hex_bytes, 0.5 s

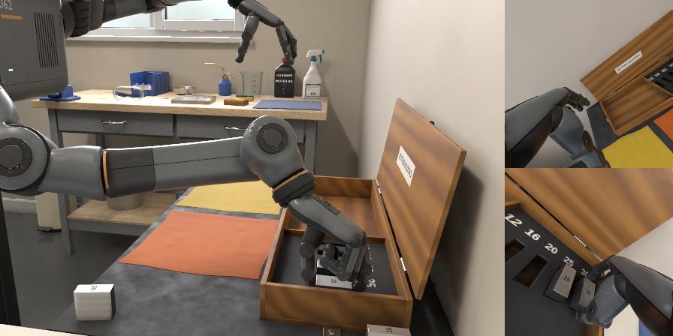R 120 328 544, -4 98 -19, 93 -3 -36, 27, tips 17 16 124, 26 75 125, 6 45 63, -14 42 57. L 30 31 1050, 0 100 0, -99 0 11, 96, tips 17 13 122, 29 -106 123, 6 -107 125, -18 -107 121. Base. Camera 368, 0 27 96, 100 -1 0

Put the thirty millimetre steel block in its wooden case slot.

7FB802815800800800AB77C066A85982899186D800800800800800800800800800800800800000800800800800800800800800800800800800800800800
